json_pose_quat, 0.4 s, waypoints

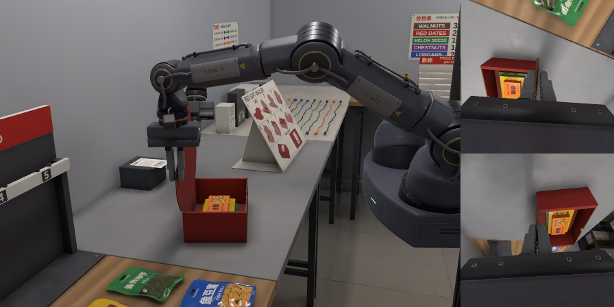R 655 -166 178, -1 47 -88, -100 -2 0, 3. L 650 163 193, 0 0 -100, 100 1 0, 9. Base. Camera 455 1141 545, 7 -95 -29, -100 -7 -2
{"right": {"position": [0.655, -0.166, 0.178], "rotation": [0.168, -0.692, 0.681, 0.172], "gripper": 0.003}, "left": {"position": [0.650, 0.163, 0.193], "rotation": [0.002, -0.702, -0.712, 0.001], "gripper": 0.009}, "base": [0.000, 0.000, 0.000]}

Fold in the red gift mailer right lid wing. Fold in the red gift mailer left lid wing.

{"right": {"rotation": [0.168, -0.692, 0.681, 0.170], "gripper": 0.000}, "left": {"position": [0.650, 0.162, 0.192], "rotation": [0.001, -0.701, -0.714, 0.002], "gripper": 0.000}}
